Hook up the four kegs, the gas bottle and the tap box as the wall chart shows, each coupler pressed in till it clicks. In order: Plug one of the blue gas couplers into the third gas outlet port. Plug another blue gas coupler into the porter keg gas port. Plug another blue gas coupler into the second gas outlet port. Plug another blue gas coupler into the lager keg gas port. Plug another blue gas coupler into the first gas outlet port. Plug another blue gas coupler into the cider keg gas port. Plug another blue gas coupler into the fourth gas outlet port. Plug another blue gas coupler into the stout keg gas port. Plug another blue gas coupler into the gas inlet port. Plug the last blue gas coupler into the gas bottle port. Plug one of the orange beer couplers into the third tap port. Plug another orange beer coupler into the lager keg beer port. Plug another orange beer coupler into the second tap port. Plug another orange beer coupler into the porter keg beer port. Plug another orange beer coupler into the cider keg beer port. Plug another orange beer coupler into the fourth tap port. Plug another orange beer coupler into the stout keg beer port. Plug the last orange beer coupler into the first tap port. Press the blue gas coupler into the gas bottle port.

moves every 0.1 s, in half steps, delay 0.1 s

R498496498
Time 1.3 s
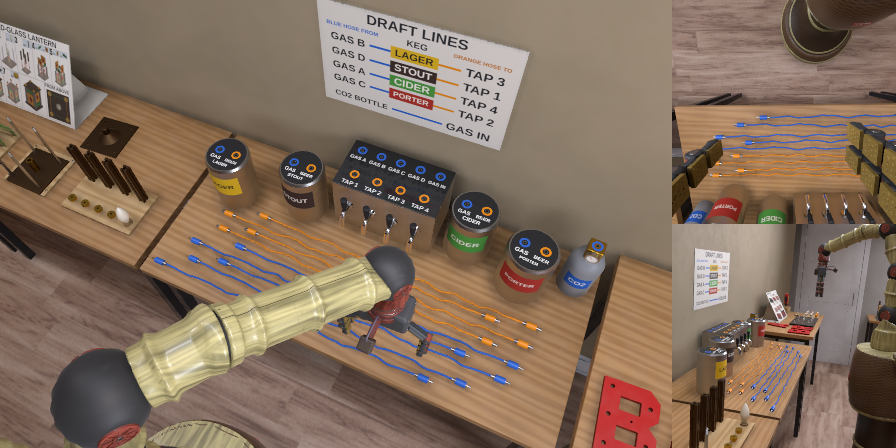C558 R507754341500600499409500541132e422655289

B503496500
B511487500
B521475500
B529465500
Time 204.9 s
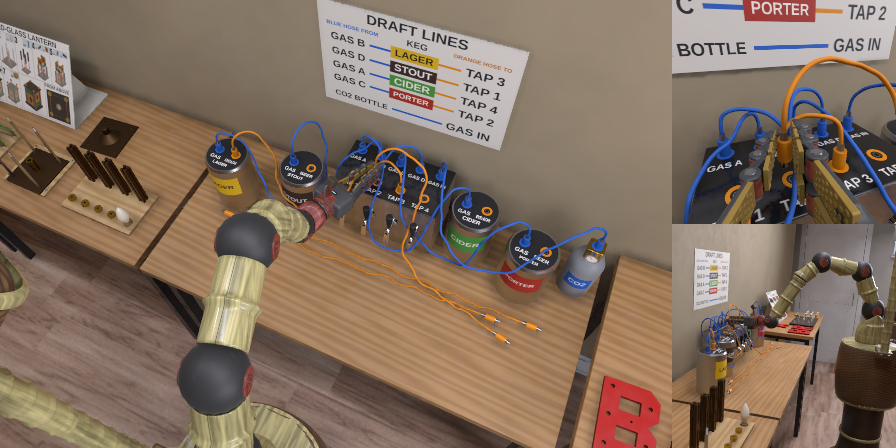C558 R505798478569513571572499431017e448704367

R493516507
R498520500
R506516491
R513508484
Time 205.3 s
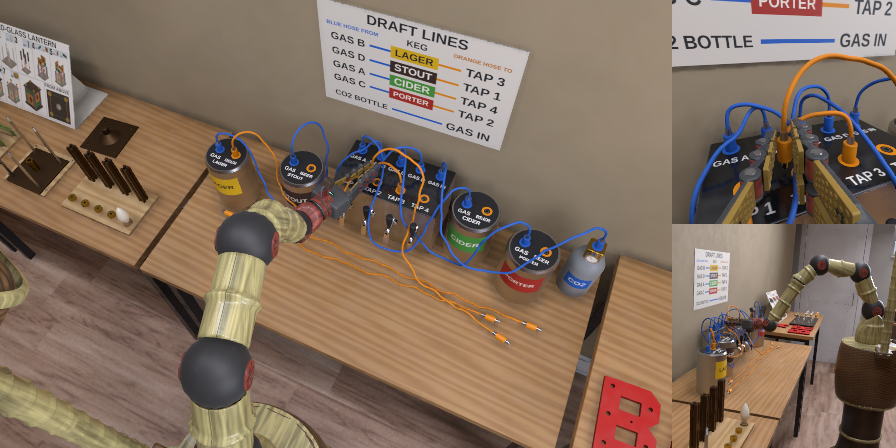C558 R505802478569512572572499431017e448707369

R519500477
R522498474
R527498467
R530498465
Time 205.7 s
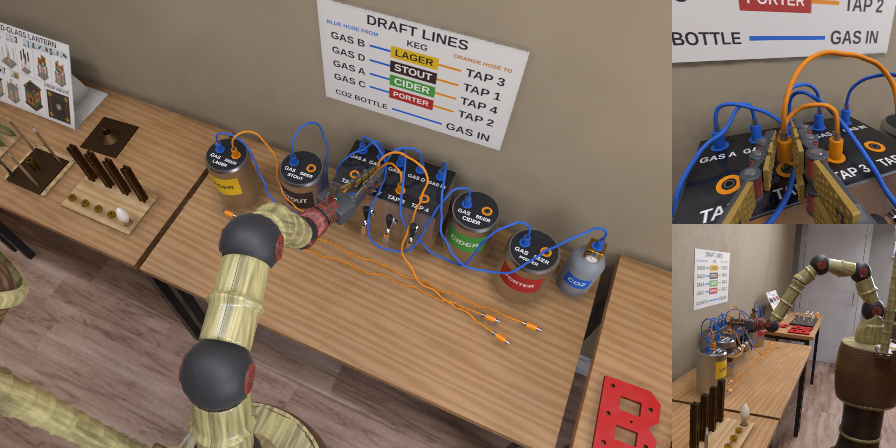C558 R508802474568513572573499431017e450706367

R523496476
R510496492
R494494507
R482492517
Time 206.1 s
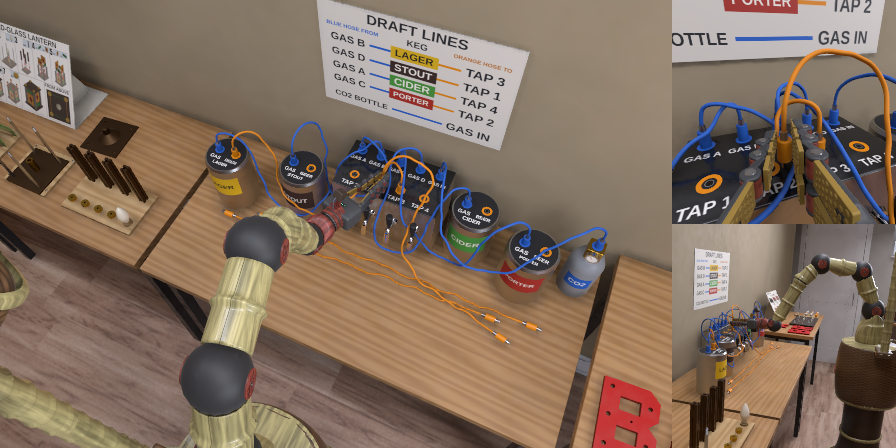C558 R511802471568513572573499431017e452705365

R482490517
R487490512
hold
hold
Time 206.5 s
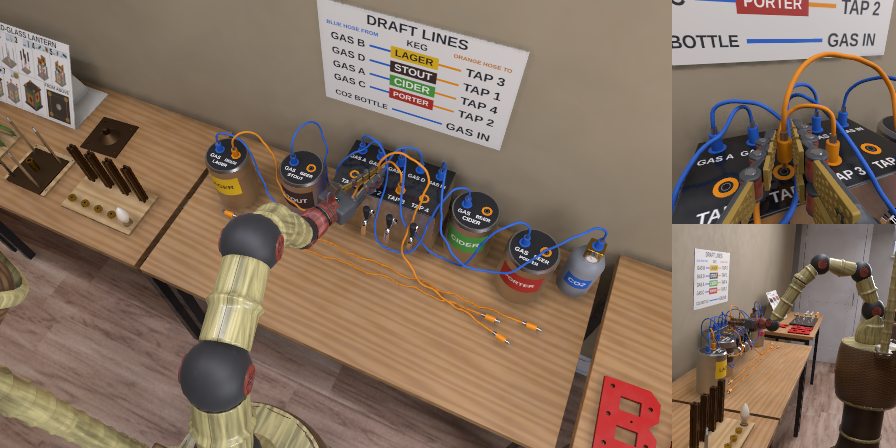C558 R508801475569513572572499431017e450705367

hold
hold
R500498498
R500502500
R500506500498500502500
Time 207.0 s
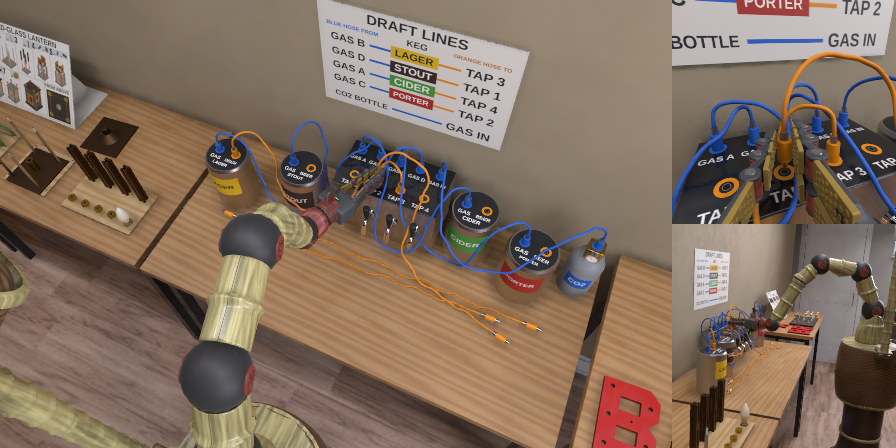C558 R508801475569513572572499431017e450705367

R500510498
R501514496
R501520494
R499530494
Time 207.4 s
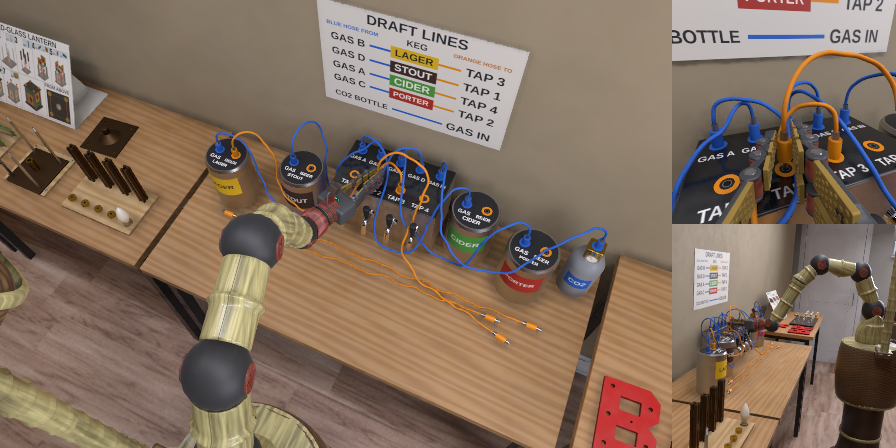C558 R508803475569512572572499431017e450707368

R500540492493498505500
R500550492491498506500
R500546492491498506500
hold
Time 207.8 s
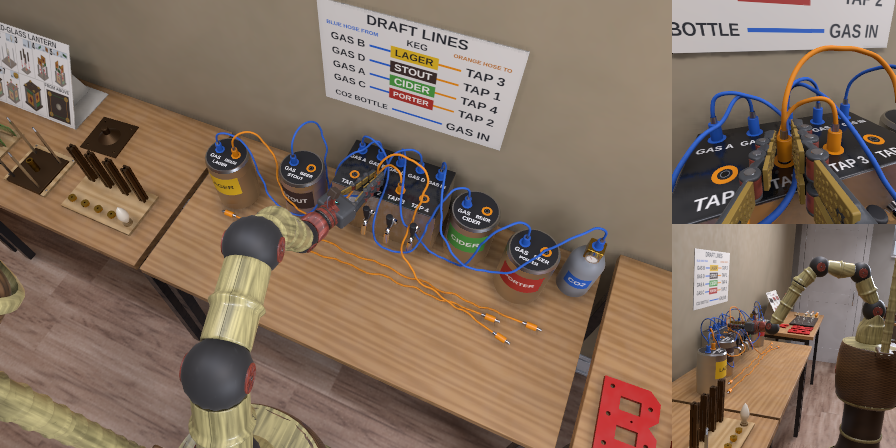C558 R508806475568512572573498431017e450710369

R500528492494500507500
R501516494497500505500
R500504498499500504500
R502502498
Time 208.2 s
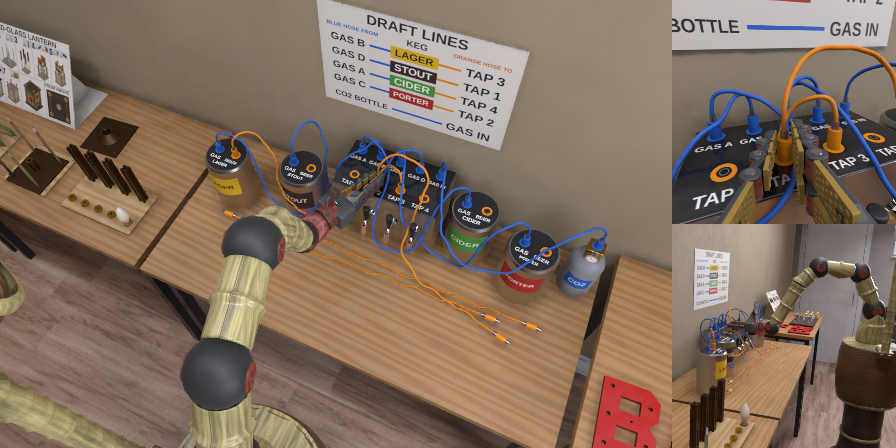C558 R508806475569513572572498431017e450710370

R500500498
hold
hold
R501506496
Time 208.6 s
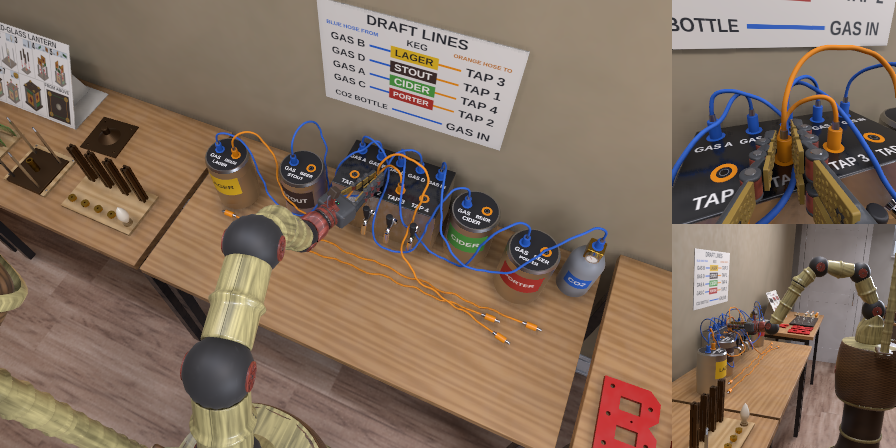C558 R508806475569513571572498431017e450709369

R499510496497498504500
R499522494
R498532491495500505500
R498534491
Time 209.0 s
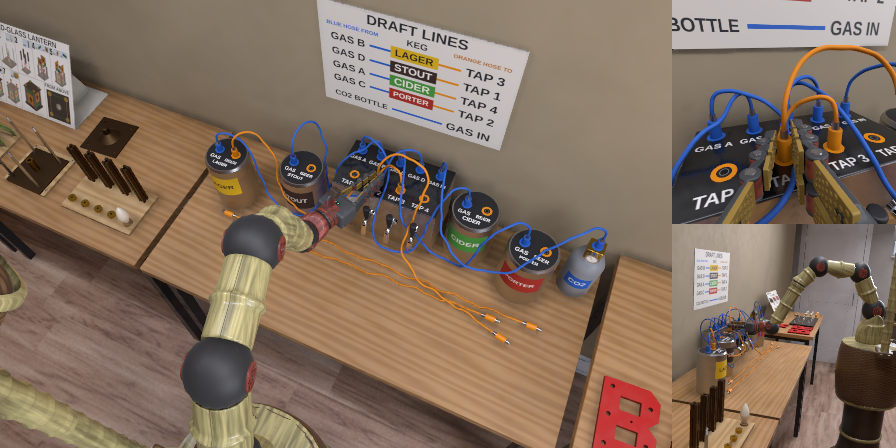C558 R508806475568513572573498431017e450710370

R500530492
R501518496497498505500
R502506498499498504500
R502502498
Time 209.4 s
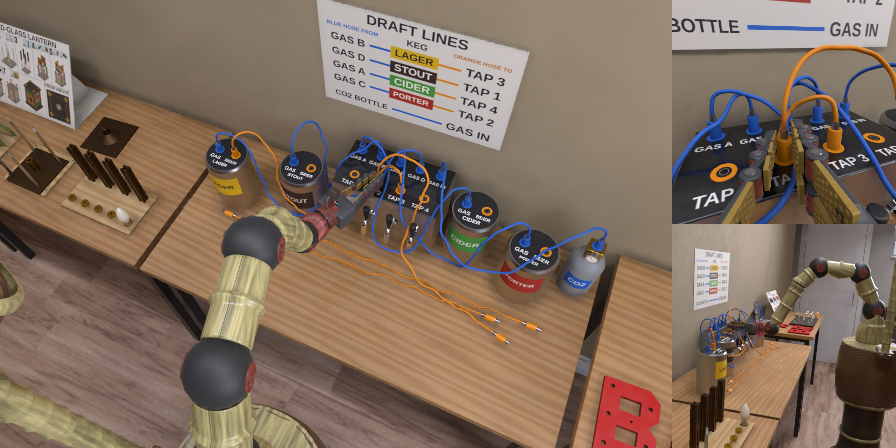C558 R508806475569512572572498431017e450710370

hold
hold
R500502498502500502511
R500500498
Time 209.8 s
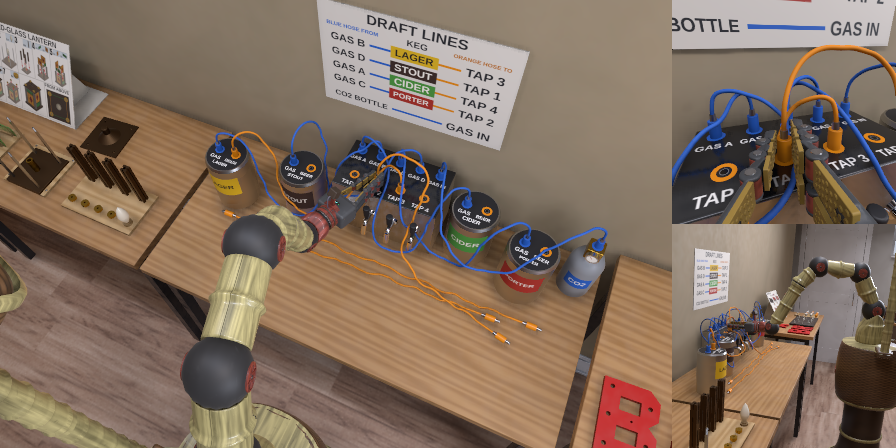C558 R508806475568513572573498431017e450709369

hold
hold
hold
hold
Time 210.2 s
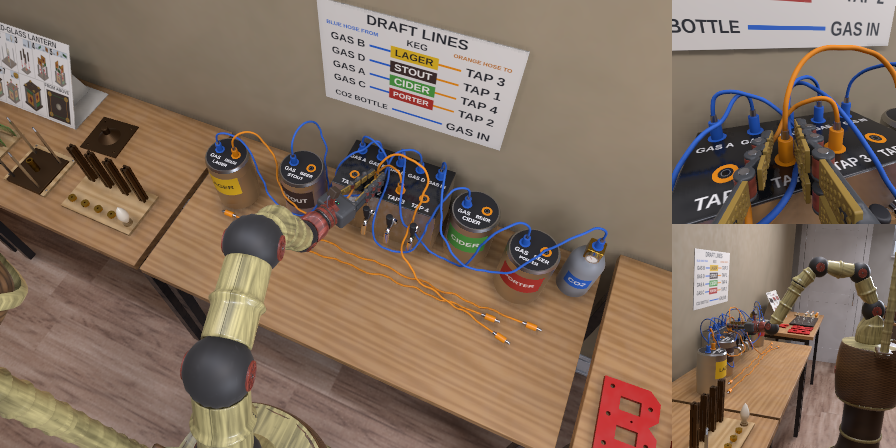C558 R508806475569513572572498431027e450709369

hold
hold
R503498496494500507500
R503496495490500510500
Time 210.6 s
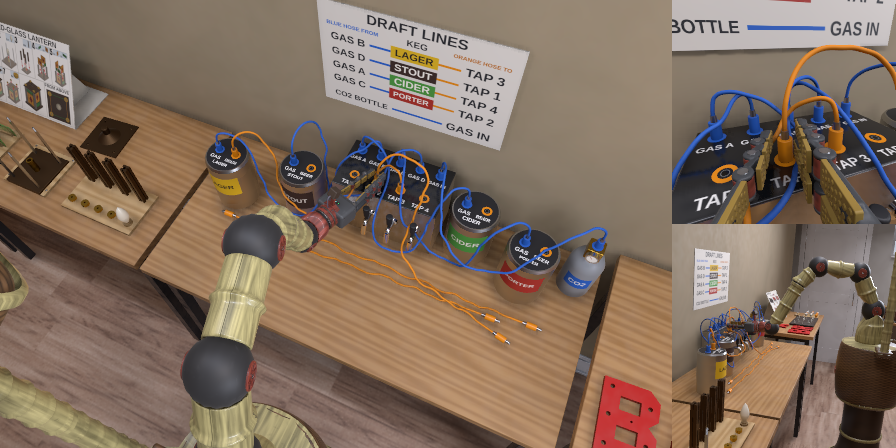C558 R508806475568513572573499431027e450709369

R503494495487500512500
R503494495490500510500
R501494496493500507500
R501496496497500504500
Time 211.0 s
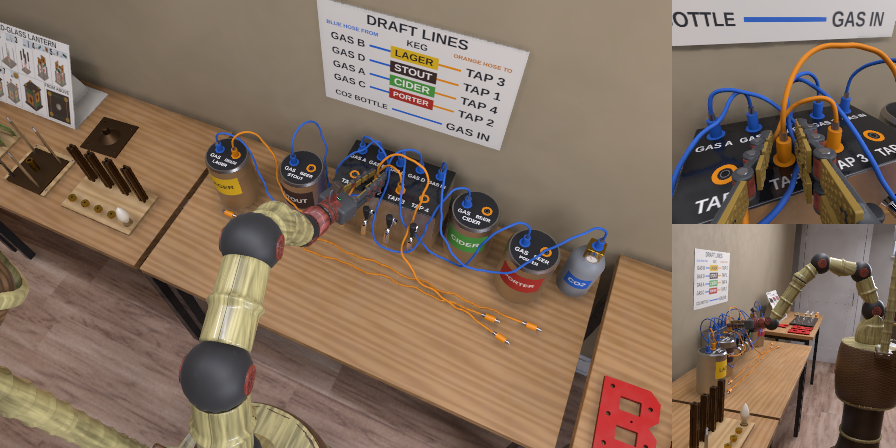C558 R508806475567522571573499431027e450704366

R500498498
R500498498500500502472
hold
R501498496500500500500
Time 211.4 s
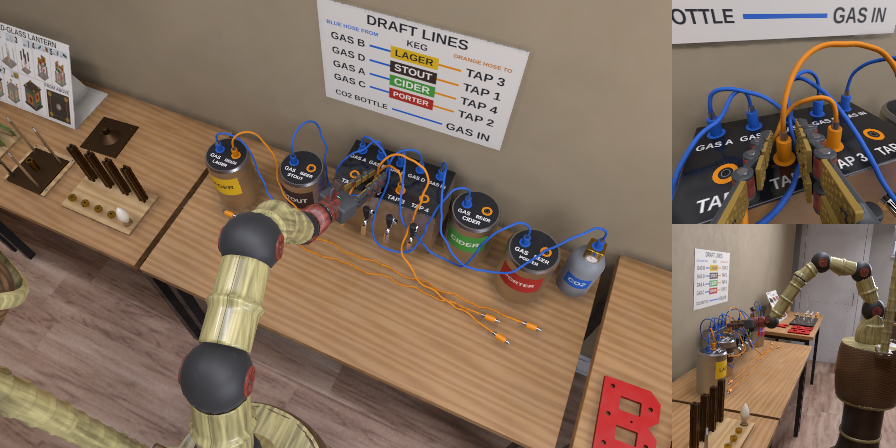C558 R508805475567525570573499431028e450703366

hold
hold
hold
hold
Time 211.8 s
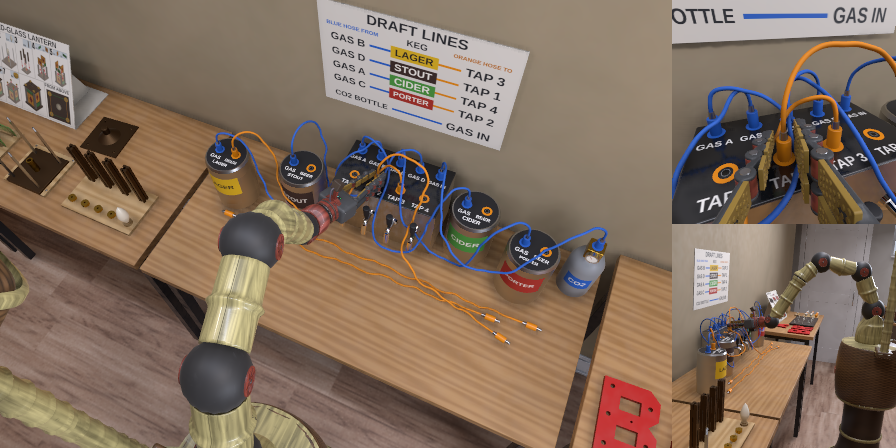C558 R508806475567524570573499431020e450703366

hold
hold
hold
R501504494500500502500
R499510494497500504500
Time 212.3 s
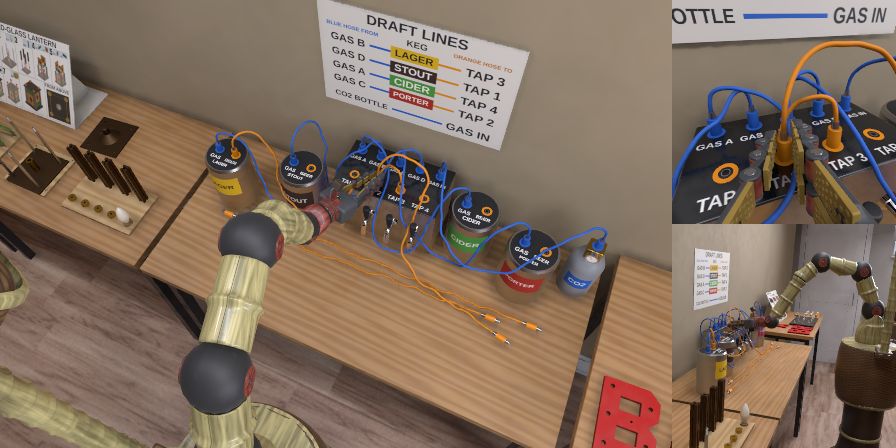C558 R508806475567524570573499431017e450703366

R498522489
R496532489495500505500
R498532489
R498530489493500505500
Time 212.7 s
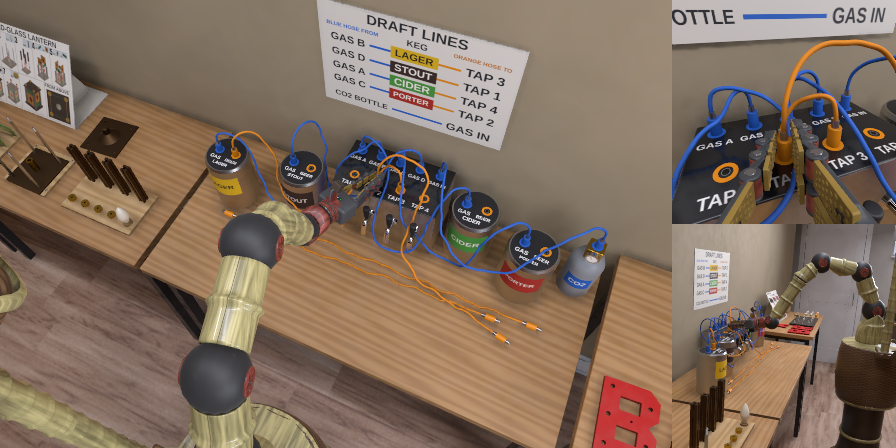C558 R508806474567524571573499431017e450704366

R501516494495500503500
R503504496498500502500
R503502496
hold
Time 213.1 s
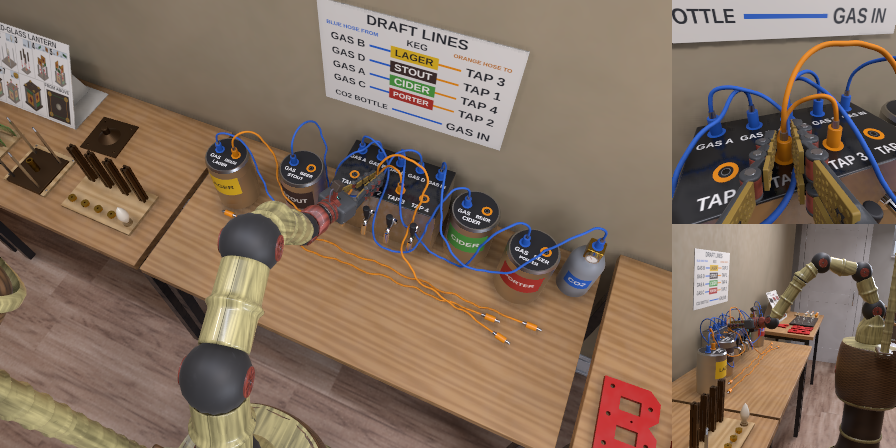C558 R508806474567524570573498431017e450704367

hold
R503502496500500502511
hold
hold
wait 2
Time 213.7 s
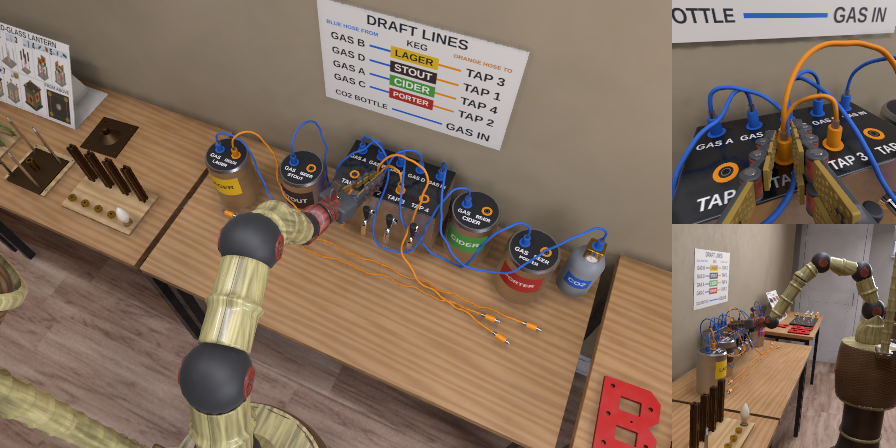C558 R508806474567524570573499431018e450703366

hold
hold
hold
hold
hold
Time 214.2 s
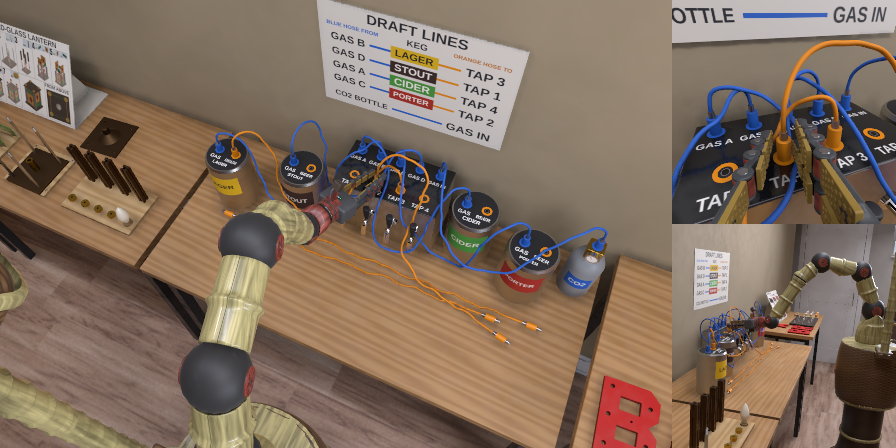C558 R508806475567524570573499431027e450703366

R480494476500500500504
R457484450500502502500
R438466422495508505500
R433450409490516510500
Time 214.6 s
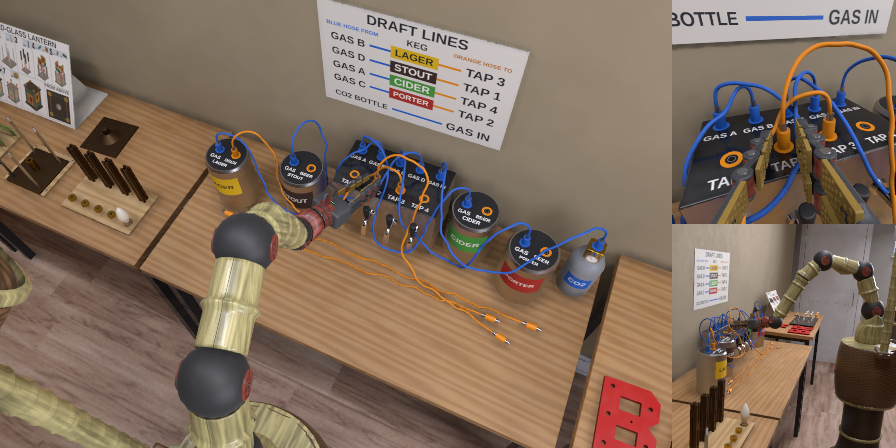C558 R502804468567525570572499431028e448700364

R447444410489534516500
R463448419485550522500
R476456426485560525500
R489460426486566530500
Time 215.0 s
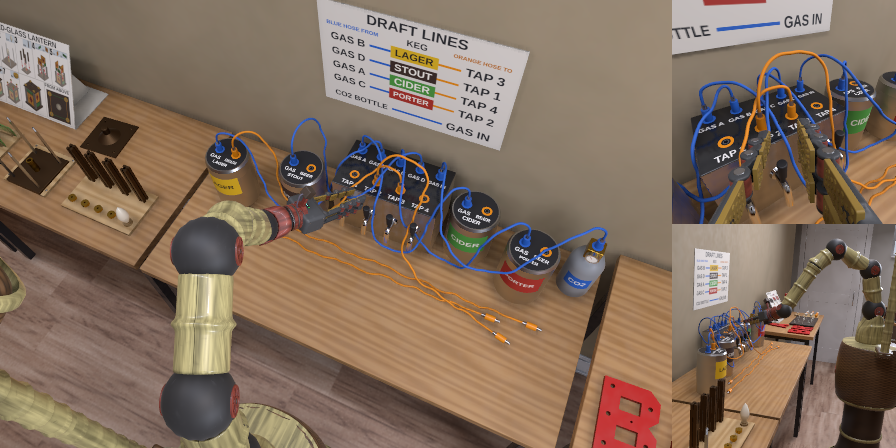C558 R492794450579540547552500414032e437686353

R500464422487572532500
R510464420493578535500
R521468418497582536500
R531472419503584537500
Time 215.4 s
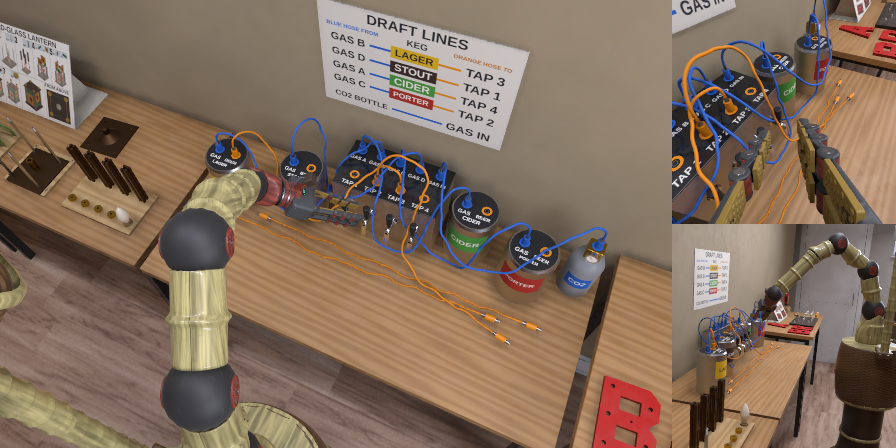C558 R493787434580560502502500400032e435678352

R541478421507584536500
R551480421512584533500
R559484420516586530500
R567488422521586527500
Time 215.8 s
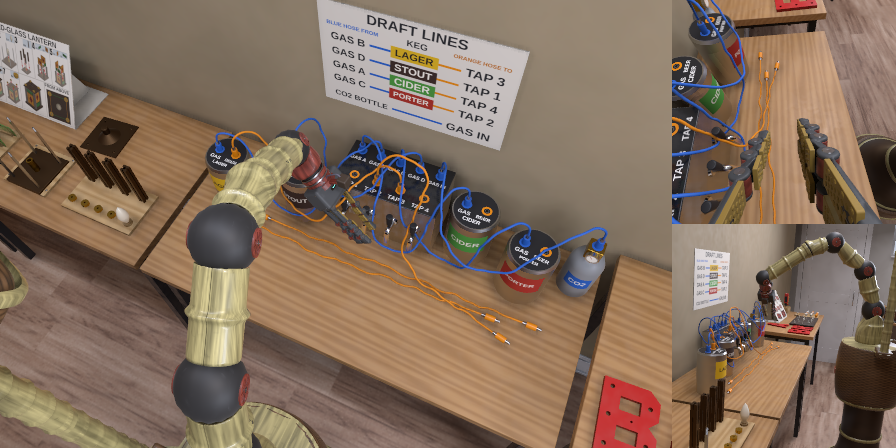C558 R502784419552579466446500416032e446677352

R571492425524586523500
R576496426525584517500
R580500427528584514500
R582504429529584508500
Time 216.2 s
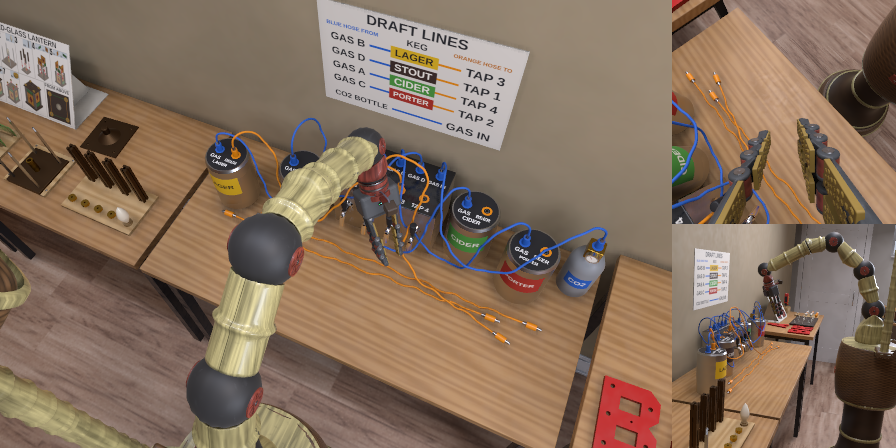C558 R517784403515591461407500463032e462675346

R586508430530584502500
R587514432529584498500
R587516432528584493500
R589520436527584489500
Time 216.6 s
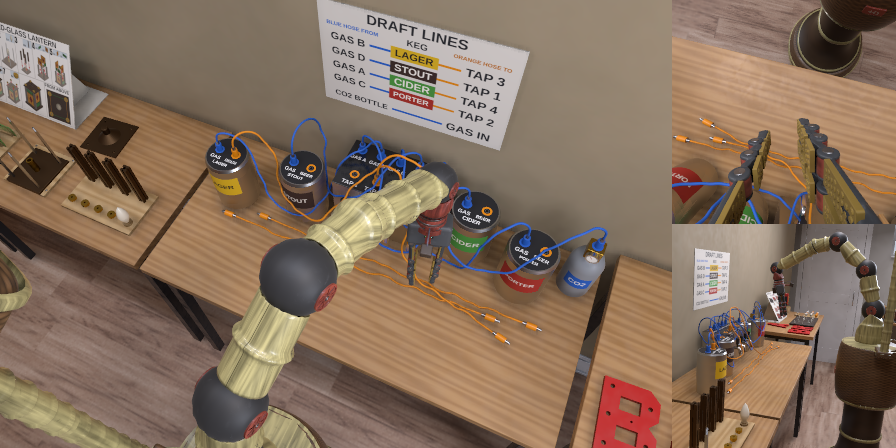C558 R535787389494598480403499525032e474673334

R589526436523584486500
R588534438520584484500
R586540440516584481500
R581548443511584478500
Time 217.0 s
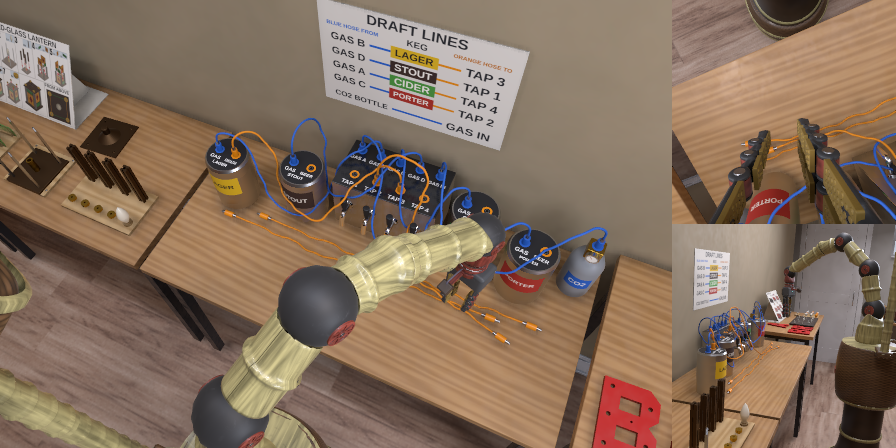C558 R554793376497600499436499577032e482672323

R578556447507586477500
R571568451504586480500
R566582454501586484500
R563598464498586487500
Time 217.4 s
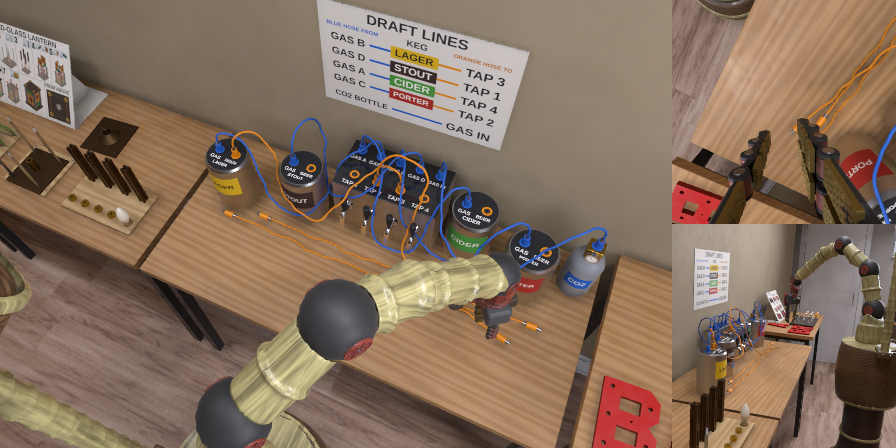C558 R572809364512599500502500600032e491678321

R558612475497584493500
R550622494499572496500
R546622515498558498500
R542604545500532498500
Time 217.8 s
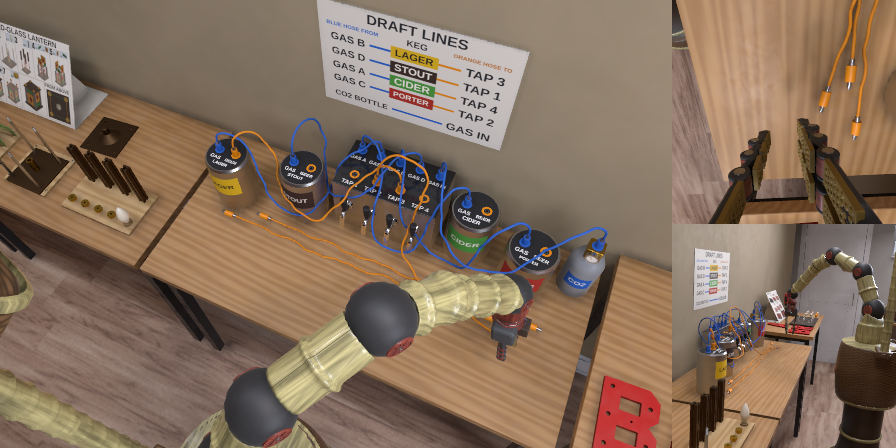C558 R583831361513599492549501587032e503691326

R541580568501510496500
R532548572
R523522560
R513502537
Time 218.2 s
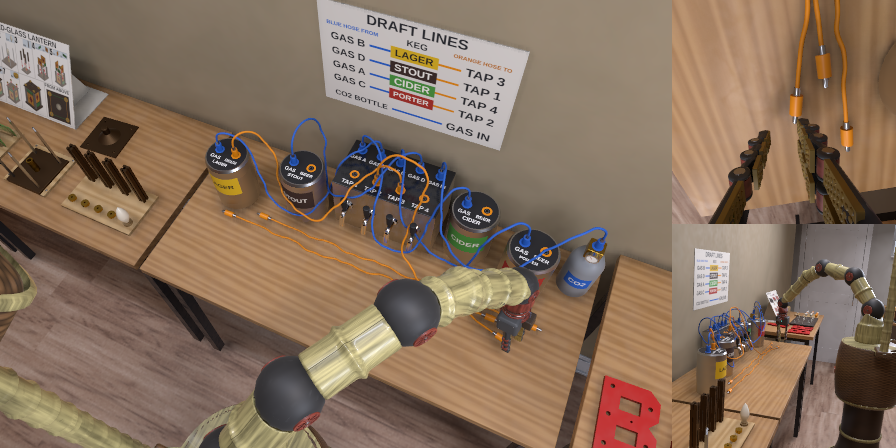C558 R592847374512599490558501582032e514710336

hold
hold
hold
hold
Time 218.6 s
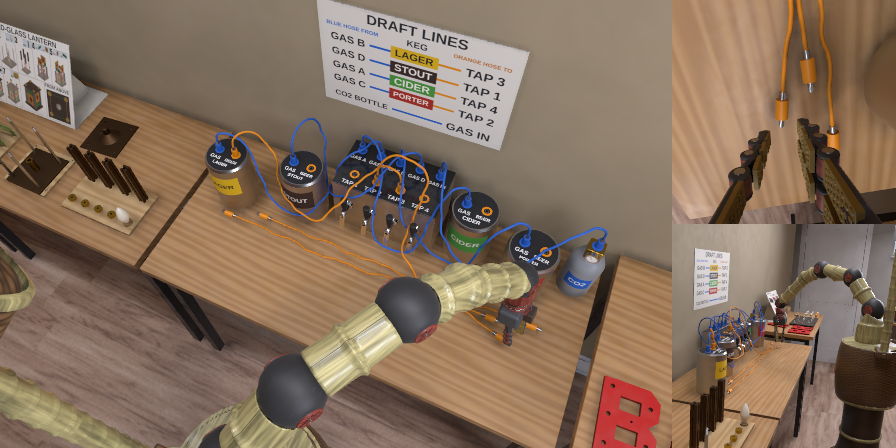C558 R593847376513599491557500582032e515713338

hold
R495496503
R495496503
hold
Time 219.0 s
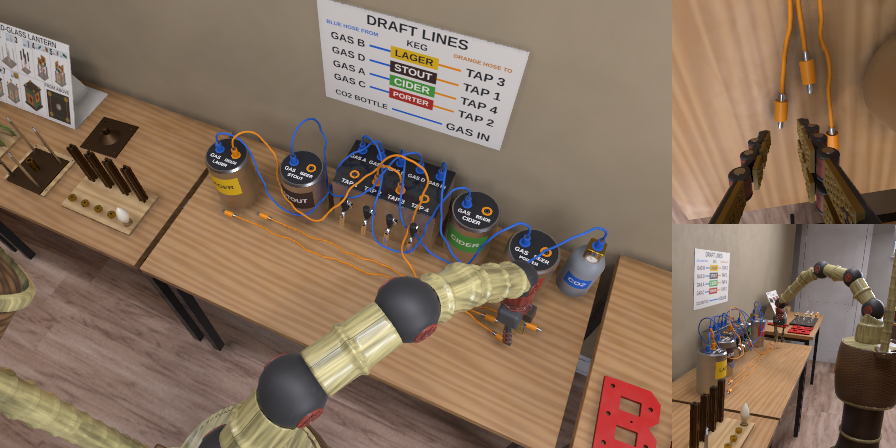C558 R593847377513599491557500582032e514713338

R496496499
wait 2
R485510505500506500500
R473526513500512500500
R468534516500512502500
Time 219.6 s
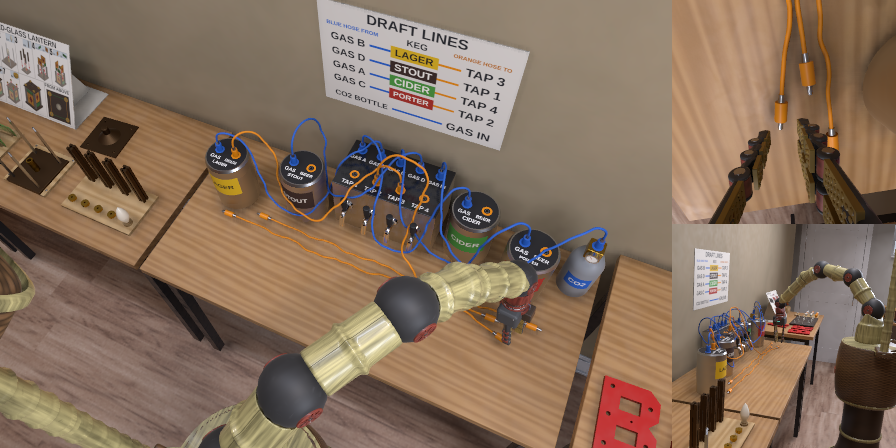C558 R592848378513599491558500581032e514713339

R474532515500508500500
R480528510
R485522505
R491510504
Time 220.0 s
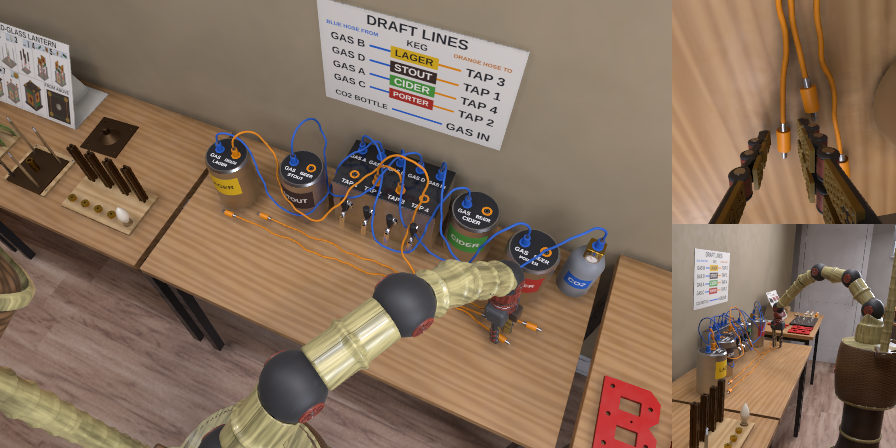C558 R587856381512599490563500577032e514717342

R496504501
hold
hold
R498498500
R498498500500500500468
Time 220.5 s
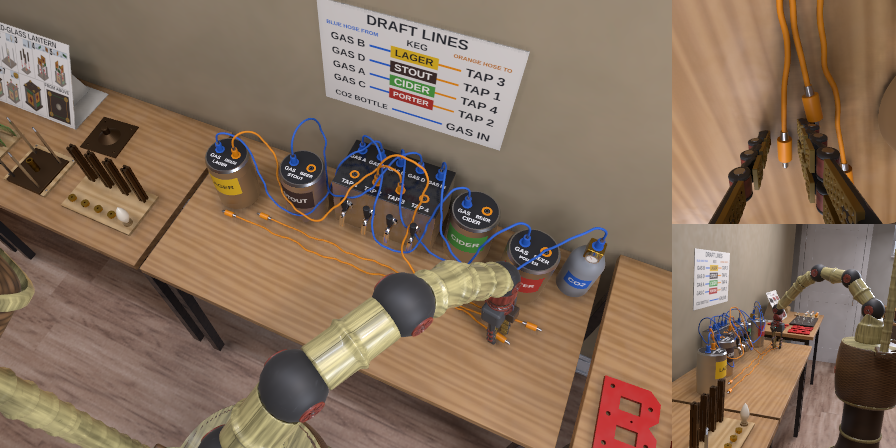C558 R586858381512599490563500578032e514719343

hold
hold
hold
hold
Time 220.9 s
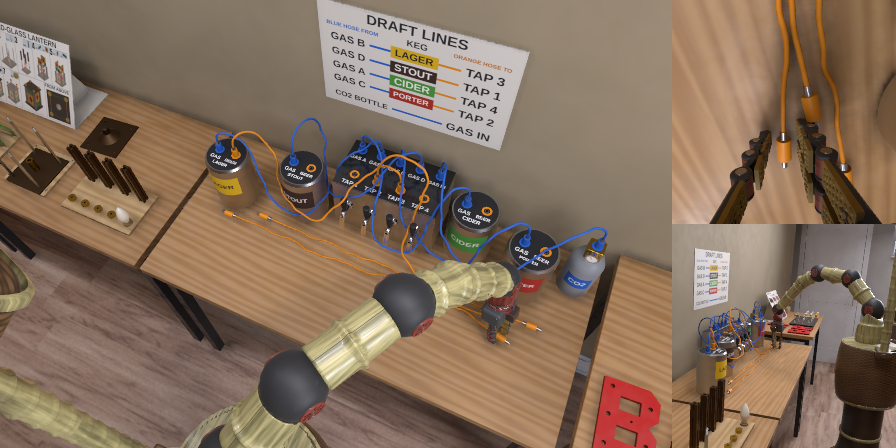C558 R586858381512599490563500578027e514719343

hold
hold
hold
hold
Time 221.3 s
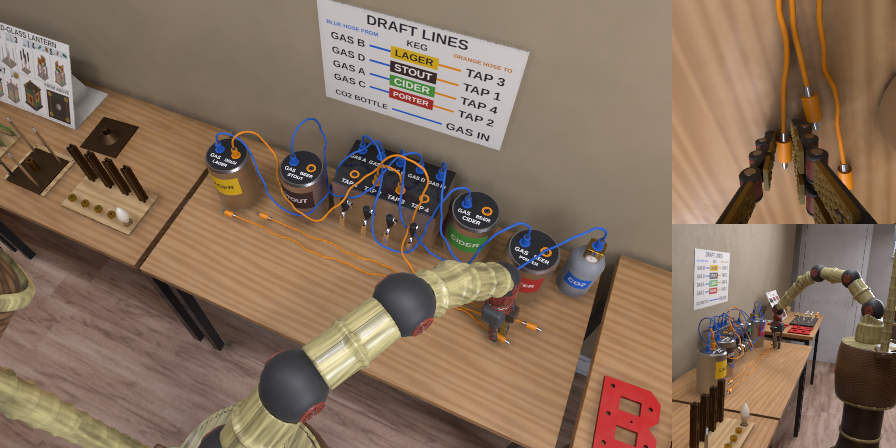C558 R586858381512599490563500578017e514719343

hold
hold
hold
R496496497
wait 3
R483470494
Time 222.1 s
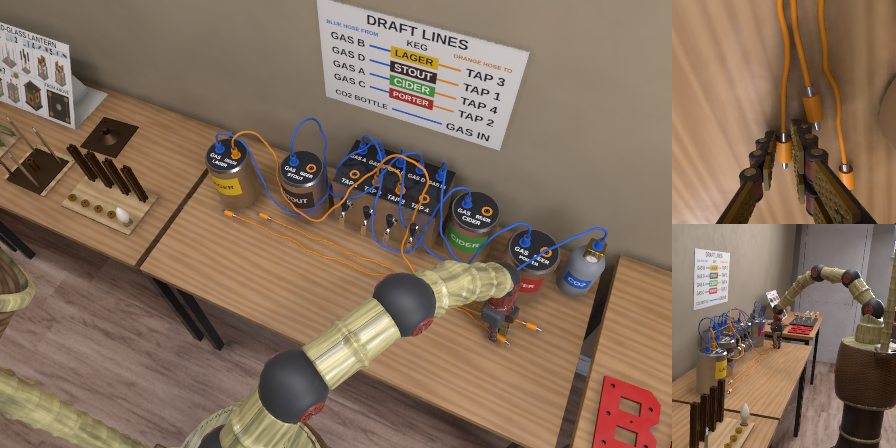C558 R586858381512599490563500578017e514719343

R466444489
R433428480
R400436469
R381444465
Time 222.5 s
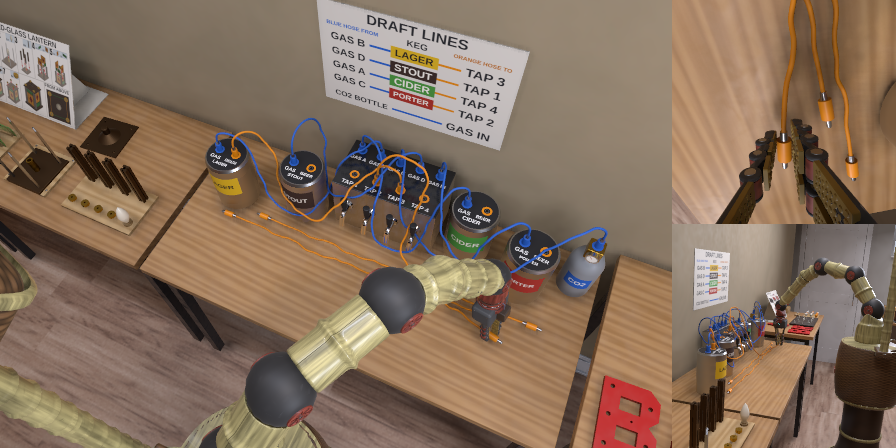C558 R576848378513599491563499578017e508708340

R373452464
R371454461499502504500
R373450460501504506500
R380438459506510511500
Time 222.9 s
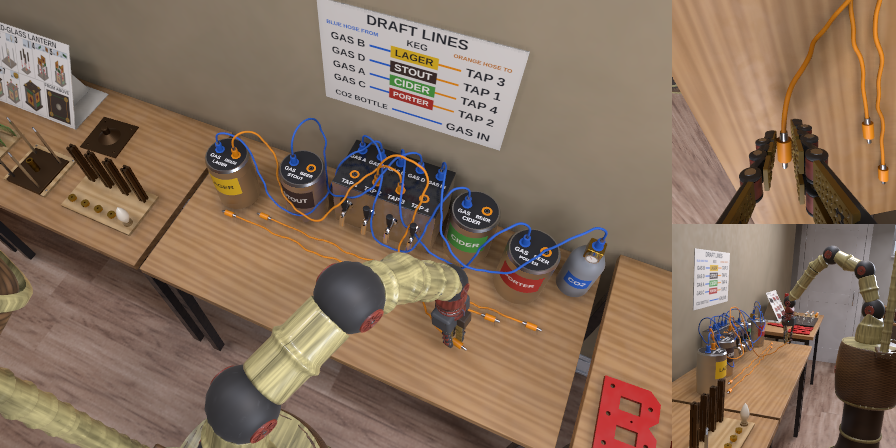C558 R550838370513599491563499577017e492691334

R388426459512516519500
R410404463523524527500
R435386468532530533500
R468376477539534537500
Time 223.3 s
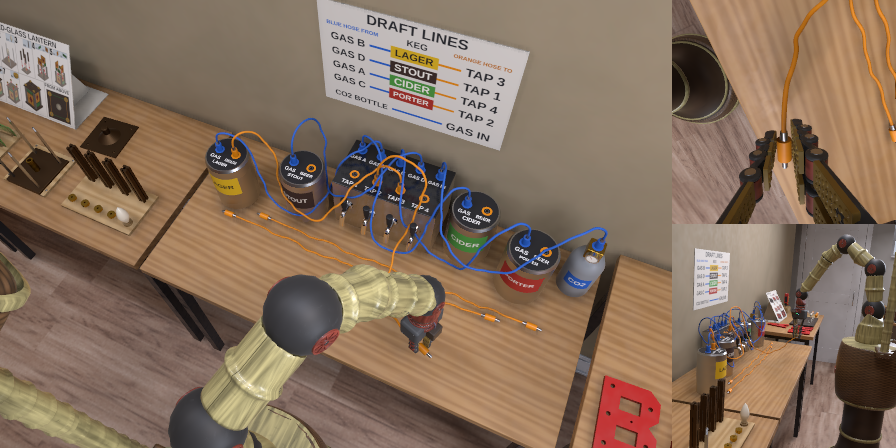C558 R527818362497600506575498566017e473671316

R497376487544536535500
R521382498547536532500
R540388506547536528500
R554394513550536525500
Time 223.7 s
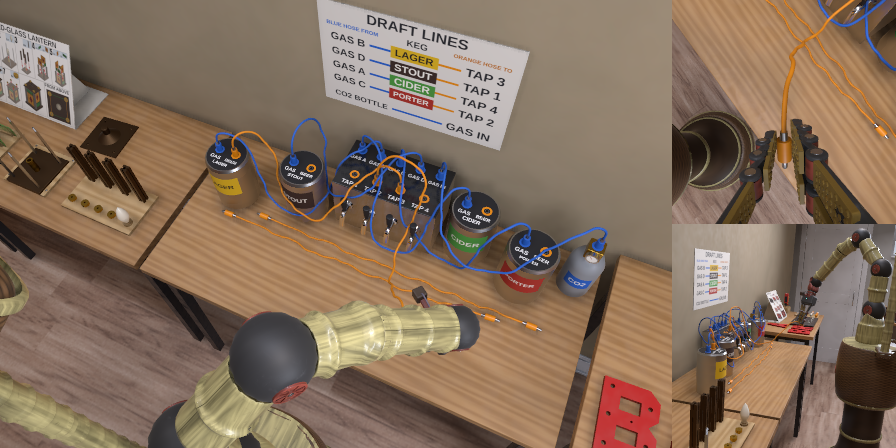C558 R530794361482590540590499543017e469665302

R570400518553538521500
R583408525554538515500
R594416531555538511500
R604424540556540505500
